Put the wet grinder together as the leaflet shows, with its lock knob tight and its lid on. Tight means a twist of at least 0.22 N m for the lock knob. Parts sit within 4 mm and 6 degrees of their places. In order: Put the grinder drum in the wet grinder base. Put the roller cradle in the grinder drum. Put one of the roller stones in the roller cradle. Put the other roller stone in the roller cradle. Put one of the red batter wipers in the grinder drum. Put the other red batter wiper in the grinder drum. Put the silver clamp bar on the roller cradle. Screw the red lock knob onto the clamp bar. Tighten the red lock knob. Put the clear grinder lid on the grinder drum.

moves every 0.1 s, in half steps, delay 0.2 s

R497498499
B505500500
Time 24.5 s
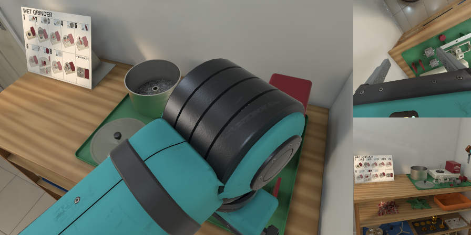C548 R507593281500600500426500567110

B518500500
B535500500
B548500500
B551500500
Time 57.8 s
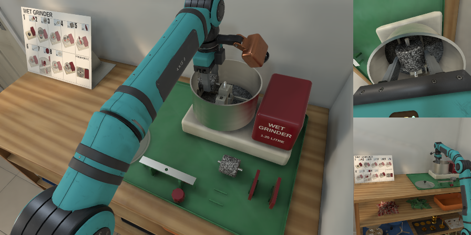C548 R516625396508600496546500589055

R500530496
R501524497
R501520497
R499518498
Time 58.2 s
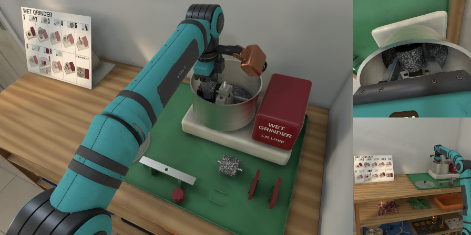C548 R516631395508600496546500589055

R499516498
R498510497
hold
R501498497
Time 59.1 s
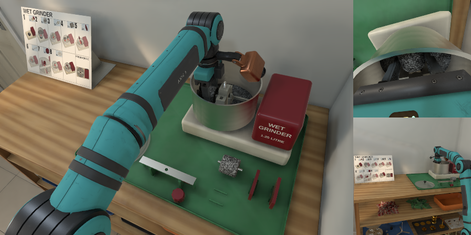C548 R516636395508600496546500589055

hold
hold
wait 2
R500480496
R500458496
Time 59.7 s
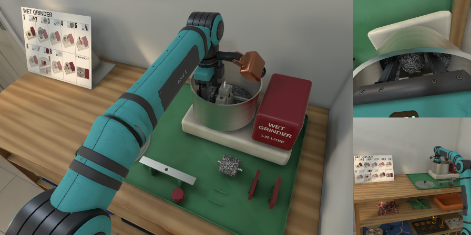C548 R516636395508600496546500589066

R500426488
R501402480
R503388460502502496500
R504386440505502492500
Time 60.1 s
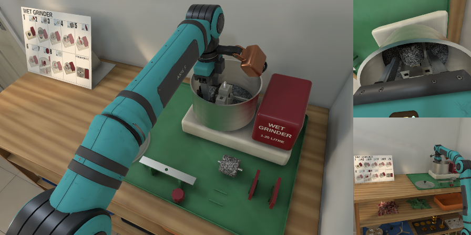C548 R516629395508600496546500589066

R505406411509502487500
R507430389510500486500
R509458370509500485500
R511476365509502485500
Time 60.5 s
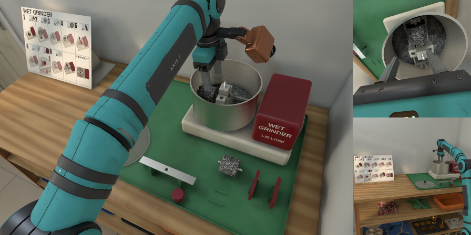C548 R516612385512599498546496588066

R510494363510502482500
R508508364510502482500
R508532371510502482500
R508556383511502484500
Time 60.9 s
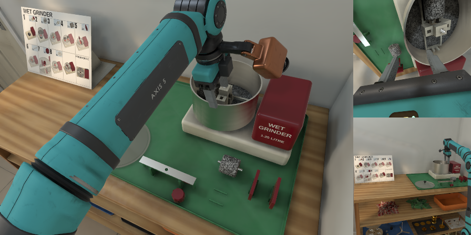C548 R518609364521598504546487588066

R508584405511502484500
R506604427509500485500
R503614448509500485500
R504612462507500486500
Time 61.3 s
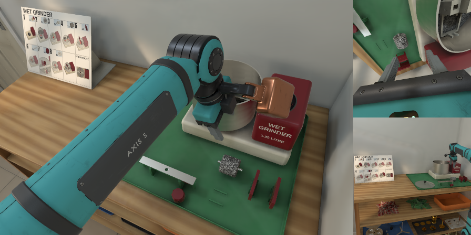C548 R520619345530595510545477586066

R502600470507502488500
R499582477
R499562484
R499542491
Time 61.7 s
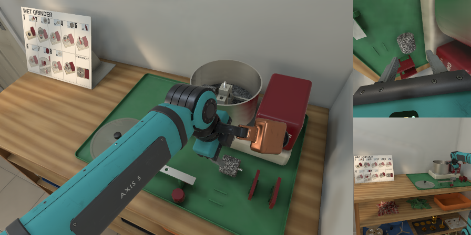C548 R520637339537592514544470585066

R500524496
hold
hold
hold
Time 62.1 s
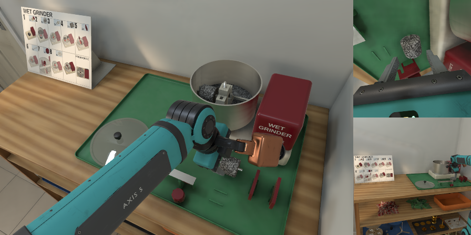C548 R521644338538592514544469584066

hold
hold
R497498499
R498498501
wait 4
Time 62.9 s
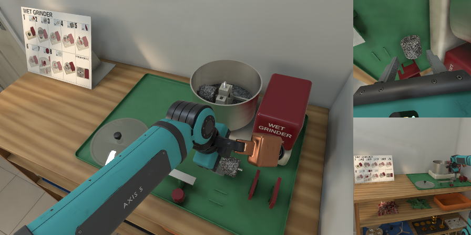C548 R520644338538592514544469584066

R507520503
R516544506499500498500
R524564508
R527564509
R522552505
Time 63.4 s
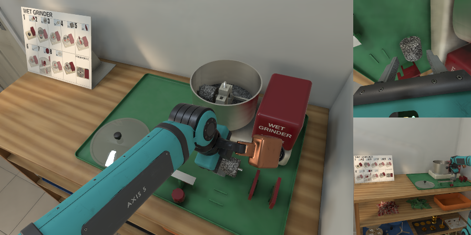C548 R522649339538592514544469585066

R517536504
R508520502
hold
hold
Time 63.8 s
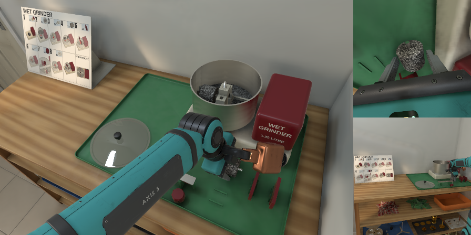C548 R526657340538592513544470585066

hold
R499498498502500499460
R499498498502500499460
R499498498500500500460
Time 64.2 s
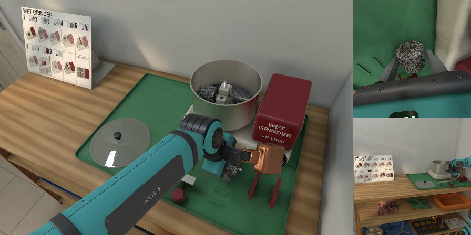C548 R526658340538591513544469585064

R499498498500500500490
R499498498500500500490
R499498498500500500490
hold
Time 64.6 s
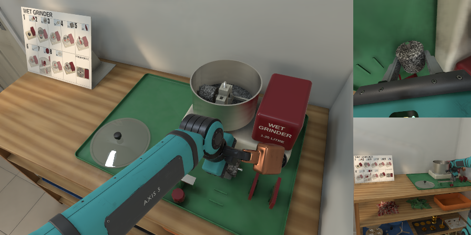C548 R526658340538591514544469585055

hold
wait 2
R500476500
R499450503
R502412511493500504500
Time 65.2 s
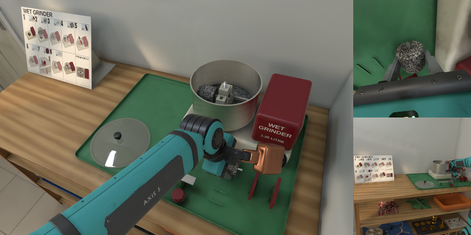C548 R526658340538591514544469585055

R504382517484500508500
R505364523473500513500
R506358527469500515500
R505356530468500516500
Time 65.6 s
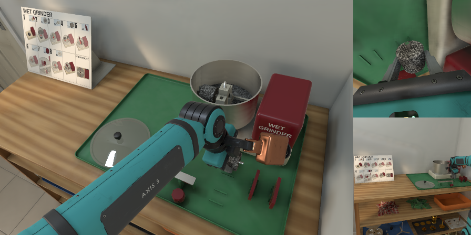C548 R526648341537592511544473586055

R506356532469500518500
R510360541475500513500
R515366552
R523386576492500503500
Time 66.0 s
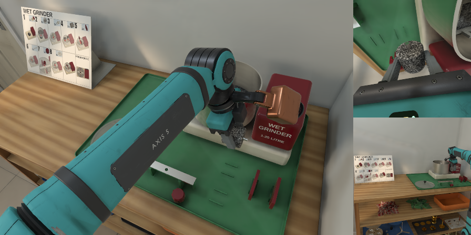C548 R527625346528596494546492589055

R529410598
R535452618
R539490627
R535530618
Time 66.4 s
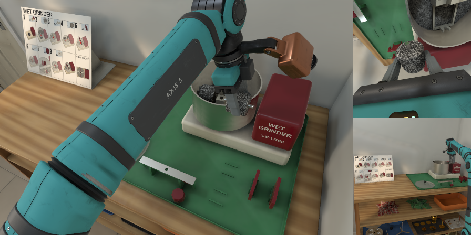C548 R530605357525596487546500589055

R530558599
R521572570
R515572545
R506560525
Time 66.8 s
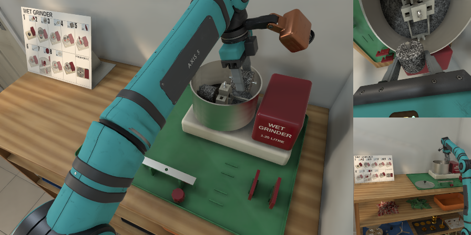C548 R536608377525596487546501589055

R503544512
R500524504
hold
hold
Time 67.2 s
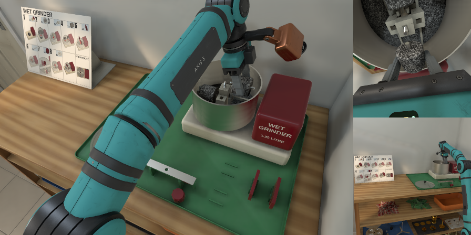C548 R538619383525596487546500589055

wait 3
R500494496
hold
hold
R502516496
R502536496500498500500
R502550496
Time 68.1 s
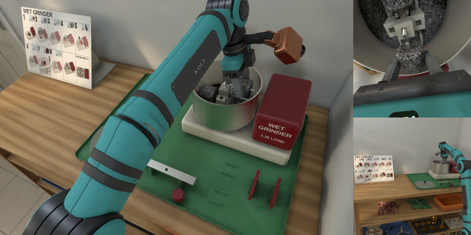C548 R538620384525596487546500589055

R501548497
R500536496
R499528498
R498524497
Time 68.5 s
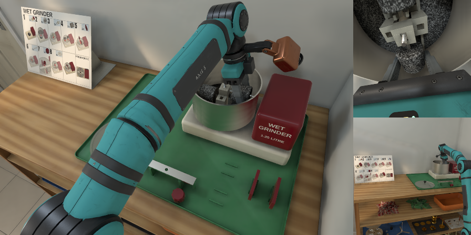C548 R539628383525596487545500589055

R499520498
R499520498
R501516497
R499510498
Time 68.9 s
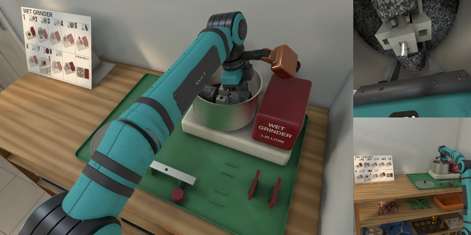C548 R539633383525596487545500589055

hold
R499498498
hold
hold
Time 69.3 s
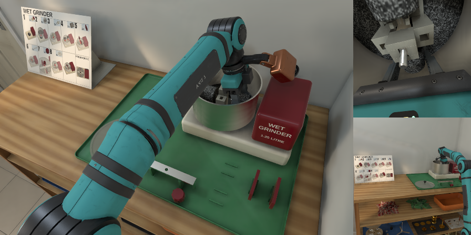C548 R539636383525596487545500589055

R501498497500500500511
hold
hold
hold
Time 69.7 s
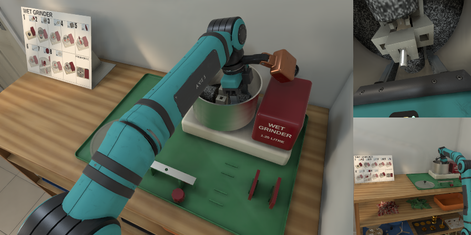C548 R539635383525596487545500589066

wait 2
R500478496
R500454496
R500418488503502501500
R501392480503506501500
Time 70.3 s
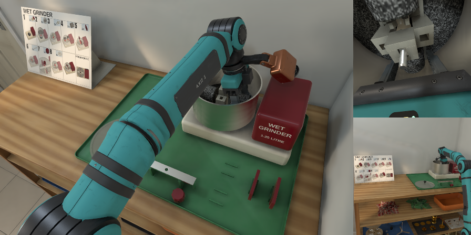C548 R539635383525596487545500589066

R504374466510522501500
R506368451514540500500
R511376429520558501500
R514394408524570504500
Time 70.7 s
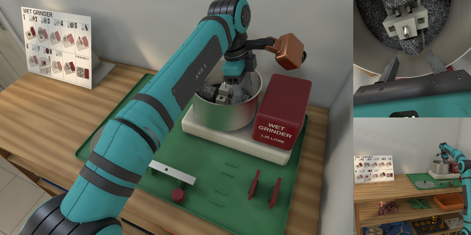C548 R539620381524596488548499588066

R517436387525576505500
R520480373525578505500
R520524368523578506500
R519554374522578508500
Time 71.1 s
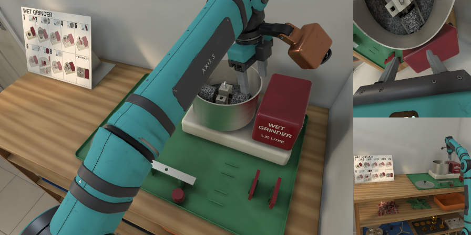C548 R541603368519598493576490564066

R519576381520578509500
R517586387518578510500
R517592389516578511500
R514592391515578512500
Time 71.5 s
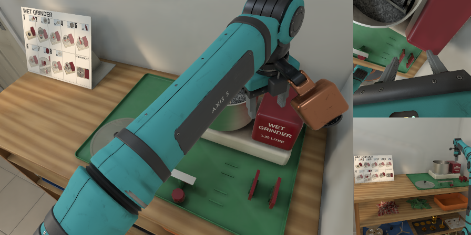C548 R545610348513599499596488524066

R513592394513576513500
R513586401510570512500
R511578414508552509500
R511568431504534507500
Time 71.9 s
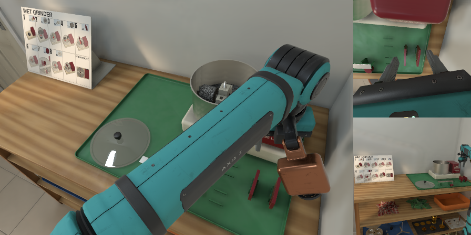C548 R548625330507600504597494478066

R505552452502516503500
R502538470
R500522486500502500500
hold
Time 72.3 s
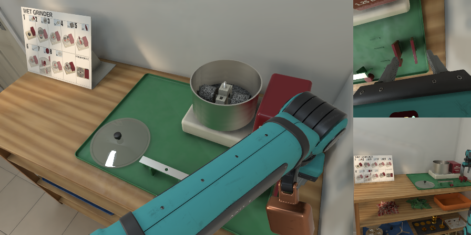C548 R550637318503600507589500455066

hold
hold
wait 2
R497498502
hold
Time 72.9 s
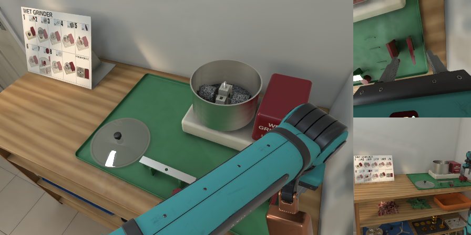C548 R550640316503600506589500454066

hold
R496498500
hold
R497498499
hold
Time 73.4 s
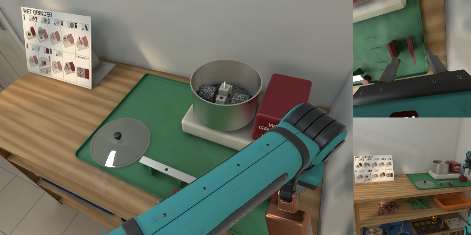C548 R550641316503600506589500454066

R500502500500500500460
R497520499
R497540499
R497554499
R497554499
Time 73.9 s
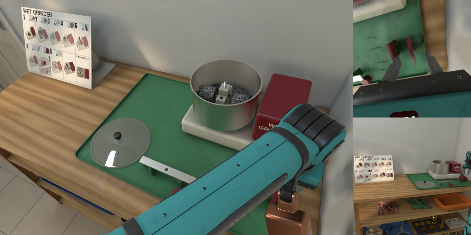C548 R550641316503600506589500454045

R497546499
R497534499
hold
hold
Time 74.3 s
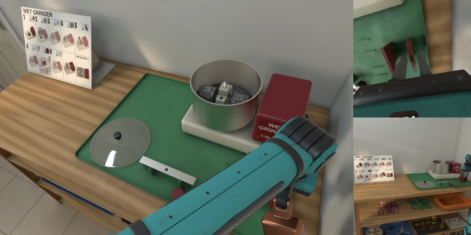C548 R550650316503600506589500454026

hold
R499498498
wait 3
R498498501500500500474
hold
hold
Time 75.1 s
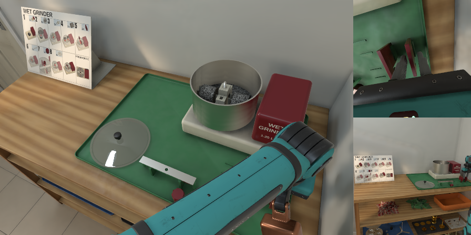C548 R550653316503600506589500454026

hold
hold
hold
R497474499
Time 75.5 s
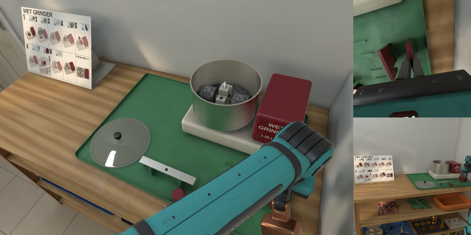C548 R550653316503600506589500454007

R497448502
R493408507
R490380514
R487362520
R485356524
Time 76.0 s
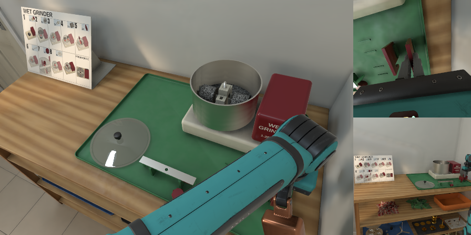C548 R550647317503600506589500454007

R483356530500496500500
R481360534500488500500
R479380535499466498500
R479406535496442498500
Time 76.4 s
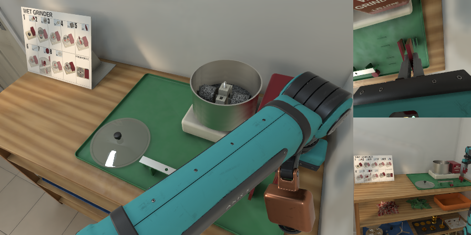C548 R548624320503600506589500454007

R478432533496422498500
R478450536494414499500
R477462538496414498500
R477468541496414498500
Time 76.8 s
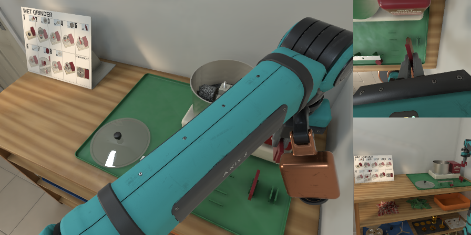C548 R545607326503600505598498479007

R474474545496414498500
R473480546496414498500
R473486546494414499500
R471488547497414499500
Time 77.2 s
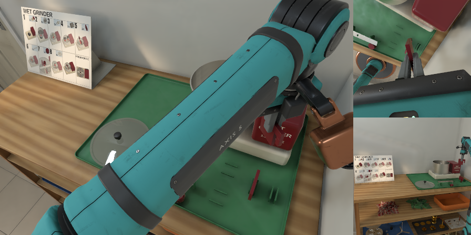C548 R541602333501600503596498528007

R472492549496414500500
R473496551497414502500
R473496551498414501500
R472496549498414501500
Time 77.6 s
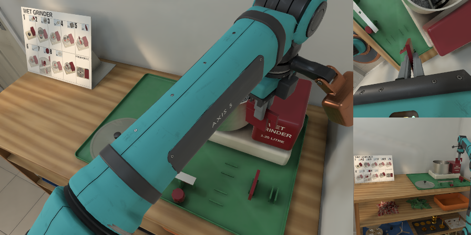C548 R537600341501600501571499571007

R471496547498414501500
R472498549497414502500
R472500549498414504500
R474498548498414504500
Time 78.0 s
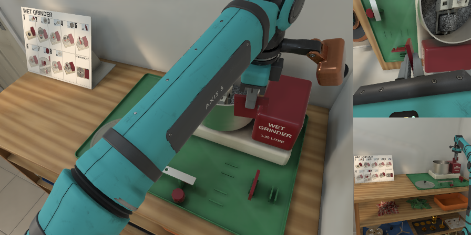C548 R533600349500600499529501596007

R473496546498414504500
R474498548499414506500
R472498549499414506500
R472498549499414506500
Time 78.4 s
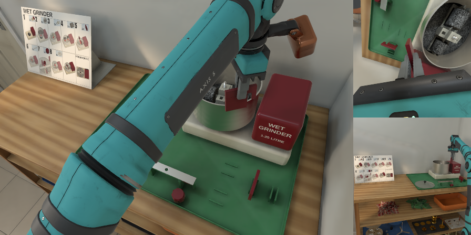C548 R529600357499600497480503598007

R472496549499414506500
R472498549500416507500
R471500552500426507500
R470506553500440504500
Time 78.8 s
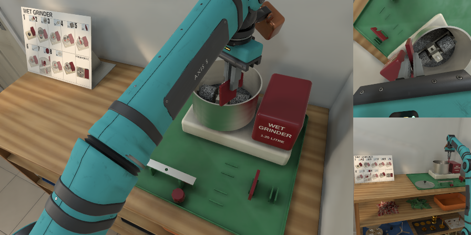C548 R524600366498600495435503576007

R474512545499462503500
R482516531
R491514515
hold
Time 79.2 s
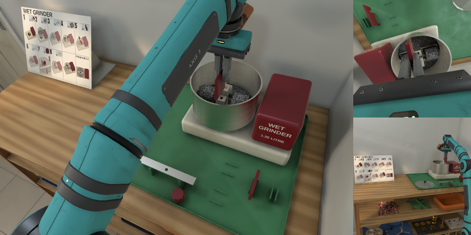C548 R520601374498600494412501547007

hold
hold
hold
hold
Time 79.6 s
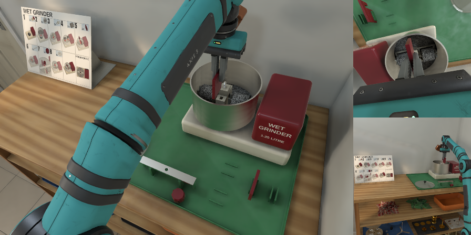C548 R518603377497600493411501545007

R501496494
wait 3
R501498497
hold
hold
R499518498501500502500
R499542498
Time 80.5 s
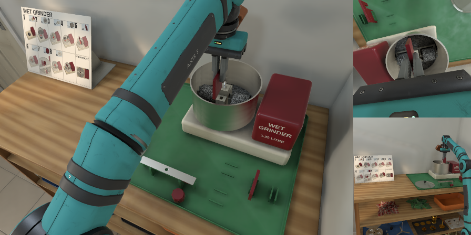C548 R519603376497600493411501545007

R499568498
R499578498
R499574498
R498562497
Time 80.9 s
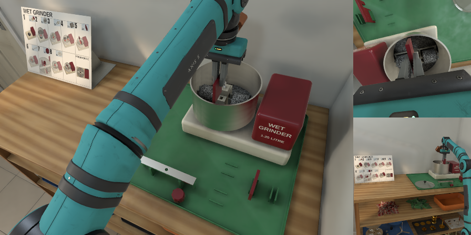C548 R519608376497600493411500545007

R498544497
R499530498
R499516498
hold
